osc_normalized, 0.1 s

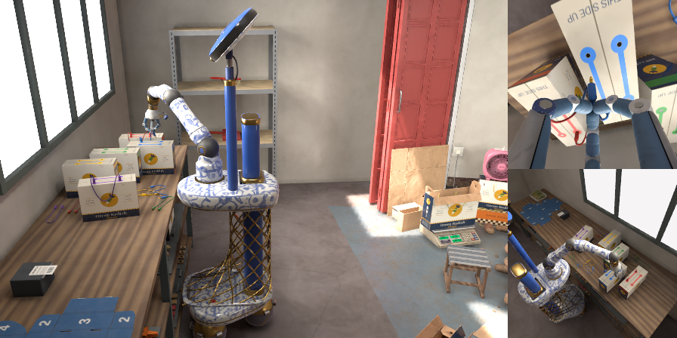R 422 -471 249, 15 -5 -99, 75 65 9, 2, tips 0 -9 133, 7 5 133, -7 5 135. Base. Camera -35 2240 1039, -6 -93 -36, -100 7 -1

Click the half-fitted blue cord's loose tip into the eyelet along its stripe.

[-0.025, -0.011, 0.020, -0.011, -0.013, -0.102, 1.00, 0.000, 0.000, 0.000, 0.000, 0.000, 0.000, 0.000, 0.000, 0.000, 0.000, 0.000, 0.000]
